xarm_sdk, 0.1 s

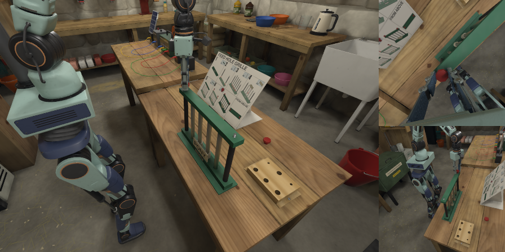R 459 -138 290, 0 0 -100, -57 -82 0, 34. Base. Camera 143 -716 621, 38 66 -65, 86 -51 -1
arm.set_servo_cartesian([458.7, -138.2, 290.1, 179.7, 0.0, -34.6])
arm.set_gripper_position(207)
base.move(0.0, 0.0, 0.0)

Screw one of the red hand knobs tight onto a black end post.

arm.set_servo_cartesian([458.7, -138.2, 290.1, 179.7, 0.0, -40.6])
arm.set_gripper_position(0)
base.move(0.1, 0.0, 0.0)
